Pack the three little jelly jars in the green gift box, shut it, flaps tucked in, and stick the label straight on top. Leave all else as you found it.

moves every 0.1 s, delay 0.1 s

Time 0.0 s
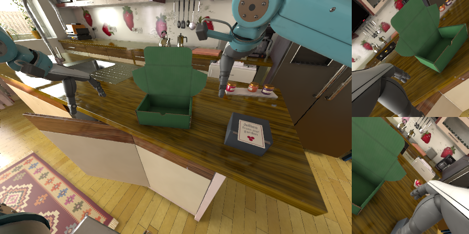C540 R539542340500600500533500594096t515488623i521606624m504606625e587517275 L426556339500600500467500406096t515512623i521394624m504394625e376554279 E519540

hold
R500498500 L500498500
R500492499e498502502 L500492499e501494501
R500485499e496500503 L500485499e501488500
R499479499e494493502 L499479499e500480498
R499475499e493488501 L499475499e499474498
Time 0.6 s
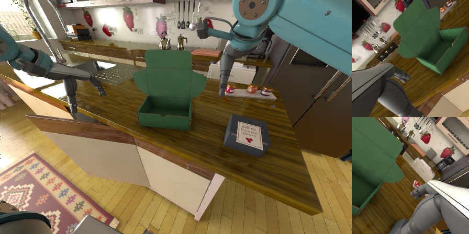C540 R540541341500600500533500594096t515488623i521606624m504606625e586521276 L427556340500600500467500406096t515512623i521394624m504394625e377555280 E519540

R500471500e492485500 L500471500e498469498
R500473501e493484500 L501473501e498470497
R501476500e494484499 L500476500e498473497
R500482500e496487499 L500481500e499479497
R500481500e495487500 L500481500e499479497
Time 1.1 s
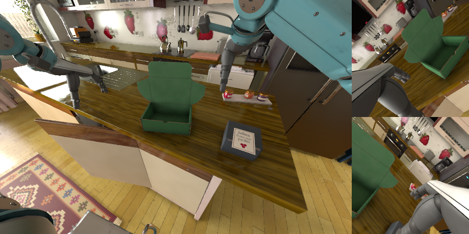C540 R541539344500600500533500594096t515488623i521606624m504606625e583525280 L428554343500600500467500406096t515512623i521394624m504394625e377550283 E519540

R500479501e495485499 L500479501e499477497
R500479500e495485499 L500479500e499476497
R500480500e495486500 L500479500e499477498
R500481501e495487500 L501481501e499478498
R500483501e495488500 L501482501e500480499
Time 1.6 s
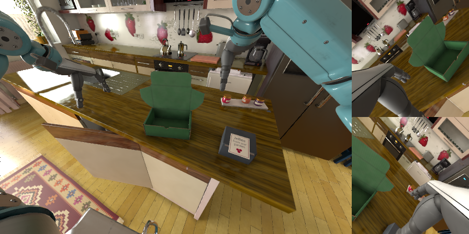C540 R542540346500600500533500594096t515488623i521606624m504606625e582529282 L429554345500600500467500406096t515512623i521394624m504394625e377551284 E519540

R500486501e495492501 L500486501e501486500
R500492500e495499502 L500492500e501493500
R500498500e496503502 L500498500e502499502
Le500500500
hold
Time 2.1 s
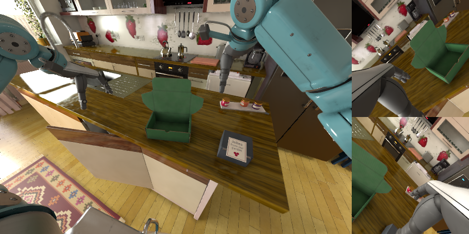C540 R542542348500600500533500594096t515488623i521606624m504606625e580534283 L429557347500600500467500406096t515512623i521394624m504394625e378551284 E519540

R500498500
hold
E492500
E470502
E437504
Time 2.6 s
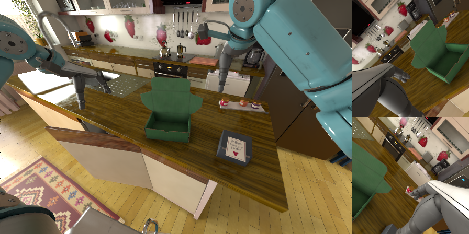C540 R537542349500600500529500596096t515488623i521606624m504606625e577534287 L424557344500600500471500404096t515512623i521394624m504394625e376551279 E517540

E404506
E380507
E371508
E377507
E397506
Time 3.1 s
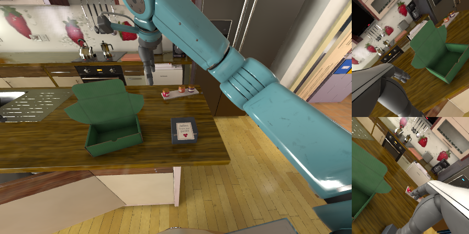C542 R471541351500600500476500597096t515488623i521606624m504606625e538533318 L377556288500600500524500403096t515512623i521394624m504394625e368550208 E486542

E431504
hold
hold
hold
hold
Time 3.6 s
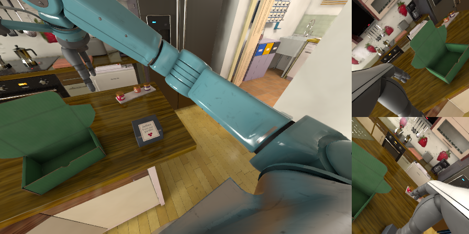C543 R436541336500600500448500585096t515488623i521606624m504606625e509533325 L365556248500600500552500415096t515512623i521394624m504394625e381550169 E468543

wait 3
B500499503
B501496510
B503491521
B505486531
B507483541
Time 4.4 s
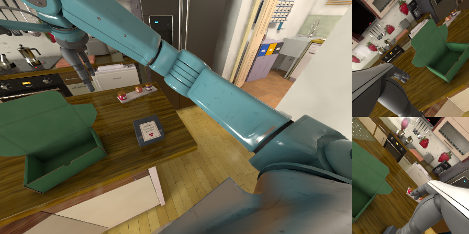C543 R436541336500600500448500585096t515488623i521606624m504606625e509533326 L365556248500600500552500415096t515512623i521394624m504394625e382550168 E468543

B508479550
B509476557
B510474564
B511472569
B512469574
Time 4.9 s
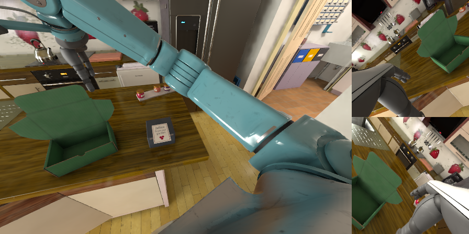C543 R436541336500600500448500585096t515488623i521606624m504606625e508532326 L365555248500600500552500415096t515512623i521394624m504394625e384550167 E468543

B512468577
B513468578
B513468577
B513469576
B512470574
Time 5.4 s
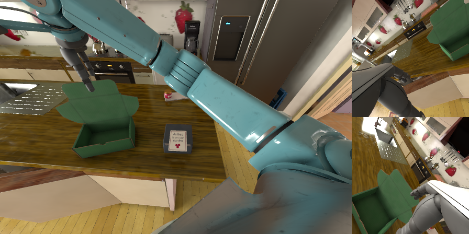C543 R436541336500600500448500585096t515488623i521606624m504606625e507532326 L365555248500600500552500415096t515512623i521394624m504394625e384550167 E468543

B511471570
B510473564
B509476557
B508480549
B506483541
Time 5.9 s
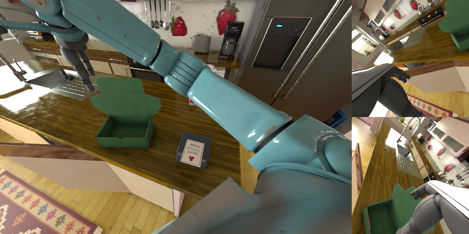C543 R436541336500600500448500585096t515488623i521606624m504606625e508532325 L365555248500600500552500415096t515512623i521394624m504394625e382550168 E468543

B505487532
B503491522
B501495511
hold
hold
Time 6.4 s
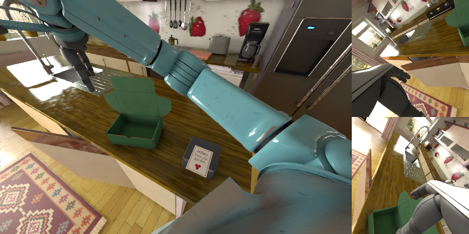C543 R436541336500600500448500585096t515488623i521606624m504606625e509532324 L365555248500600500552500415096t515512623i521394624m504394625e381550169 E468543

hold
hold
hold
R521507507502506501500t500502501i500498501m500497500e520501514
R542515513504511501500t500508501i500492501m500492500e542501525
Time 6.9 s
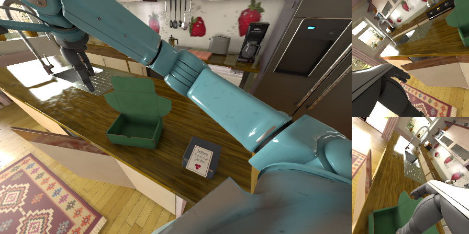C543 R439542337500600501451499587096t515488623i521605624m504606625e513533327 L365556248500600500552500415096t515512623i521394624m504394625e381550169 E468543

R552518516505513502500t500511501i500489501m500488500e551498525
R552518516505514502500t500512500i500488500m500488500e552494520
R550518515505514501500t500503500i500499500m500499500e551488514
R549518515505513501500t500510501i500494501m500497500e551485509
R549518516504513501500t500504500i500498500e550486505
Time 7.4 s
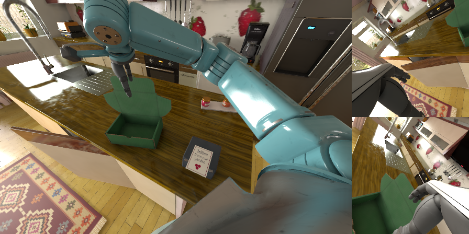C543 R466552346498599512474488596077t515502625i521593626m504595625e541529337 L365555248500600500552500415096t515512623i521394624m504394625e381550169 E468543

R550518518504513501500m500495500e550486501
R548519520504512501500i500499499m500496500e548489498
R546521522503510500500t500509500i500495500m500496500e544499497
R543521525502508500500t501521499i500488500m500493499e542511497
R542522528502506500500t500498500i501500500m500499500e541515495
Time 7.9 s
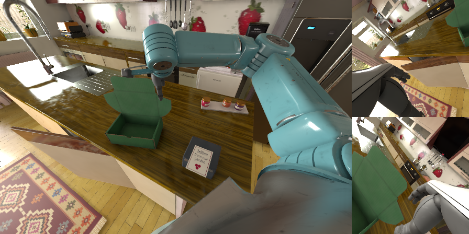C543 R491563357499598519494481598056t516514625i521584626m504587625e566527336 L365555248500600500552500415096t515512623i521394624m504394625e381550169 E468543

R539523532502504500500i500504500m500502500
R537524534
R535524535501501500500
R534524537
R534524537
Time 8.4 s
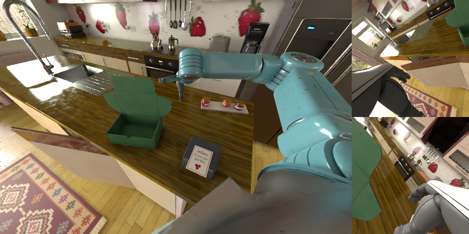C543 R511575376499598521498479598068t515506624i521588626m504588625e585536331 L365555248500600500552500415096t515512623i521394624m504394625e381550169 E468543

R534524537
R533524537
R533524537
R533524537
R534524537
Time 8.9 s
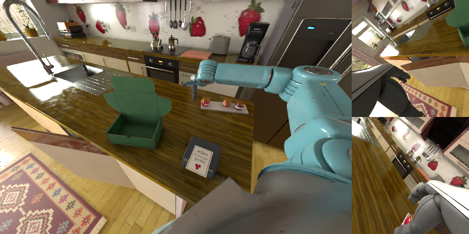C543 R528587394500598521498479598068t515505624i521588626m504588625e594541326 L365556248500600500552500415096t515512623i521394624m504394625e381550169 E468543

R534524537
R533525537
R533525537e496503503
R533524537
R532523537
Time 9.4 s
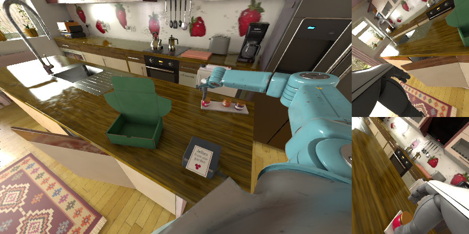C543 R548602416500598521498479598068t515505624i521588626m504588625e594545326 L365555248500600500552500415096t515512623i521394624m504394625e381550169 E468543

R530523534
R519514522
hold
hold
hold
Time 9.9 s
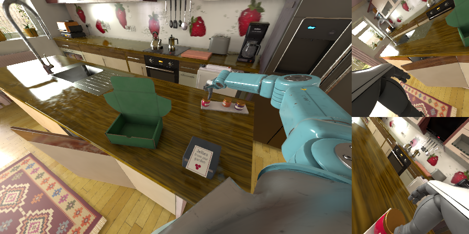C543 R557608425499598521498479598068t515505624i521588626m504588625e590548328 L365555248500600500552500415096t515512623i521394624m504394625e381550169 E468543

hold
hold
R499501500
R499501500
hold
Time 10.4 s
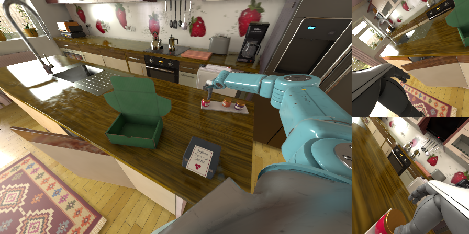C543 R556608425499598521498479598068t515505624i521588626m504588625e590548328 L365555248500600500552500415096t515512623i521394624m504394625e381550169 E468543

hold
R497510496
R496519493
R497521495
R499518499
R500517500
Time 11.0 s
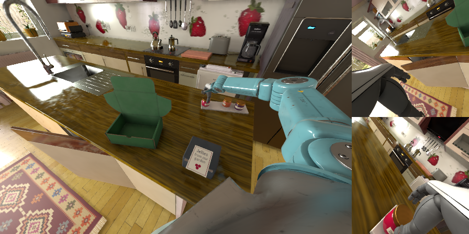C543 R555615423499598521498479598068t515505624i521588626m504588625e589551328 L365555248500600500552500415096t515512623i521394624m504394625e381550169 E468543

R500516500
R500510500
hold
hold
Rt500503500i500498500m500497500
Rt500509500i500493500m500492500
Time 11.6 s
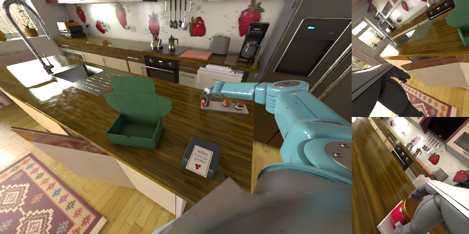C543 R555620423499598521498479598068t515506624i521588626m504588625e588553329 L365555248500600500552500415096t515512623i521394624m504394625e381550169 E468543

Rt500512500i500489500m500488500
Rt500501500i500501500m500501500
Rt500502500i500501500m500503500
Rt500509499i500497499m500501499
Rt501518498i500488499m500492499
